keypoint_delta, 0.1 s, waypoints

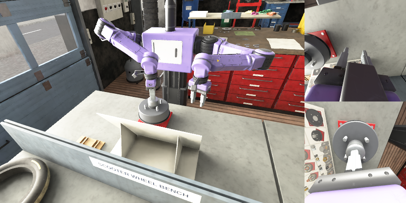R -30 502 731, 0 100 0, 10 0 99, 0. L 202 499 661, 1 100 0, 74 0 -67, 42. Base. Camera 672, -4 59 81, 100 7 0

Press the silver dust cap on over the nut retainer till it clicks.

R500512499500500502500500502 L500501498500500500501500501 B500500500
